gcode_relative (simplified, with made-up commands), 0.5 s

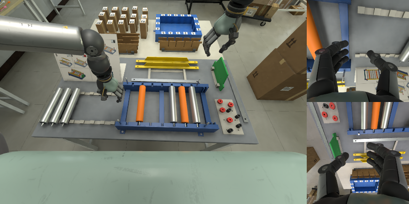R 607 -282 317, 1 0 -100, 0 100 0, 45, tips 0 -32 145, 23 31 146, 0 31 146, -23 31 146. L 467 219 137, 0 9 -100, 4 100 9, 47, tips 0 33 145, 23 -32 147, 0 -32 147, -23 -32 147. Base. Head 0 60. Camera 122 0 679, 50 0 -87, 0 -100 0

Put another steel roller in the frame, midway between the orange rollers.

T1 G91 G1 X-0.2 Y0.6 Z0.2 A0.0 B0.0 C0.0 S45.4
T2 G91 G1 X1.5 Y115.4 Z-11.4 A3.8 B-0.2 C0.3 S47.5
